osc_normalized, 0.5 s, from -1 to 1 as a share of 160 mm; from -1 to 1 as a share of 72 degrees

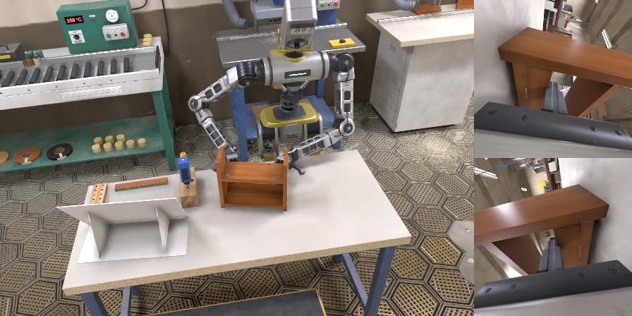R 380 -322 75, 100 9 2, 2 0 -100, 0. L 419 -171 75, 82 -57 1, -1 1 100, 0. Base. Camera 1654 -398 1194, -79 5 -62, 12 99 -7

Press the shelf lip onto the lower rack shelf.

[0.000, -0.001, -0.071, 0.000, 0.000, 0.000, 0.99, 0.003, 0.000, -0.067, 0.000, 0.000, 0.000, 1.00, -0.002, 0.001, 0.000]
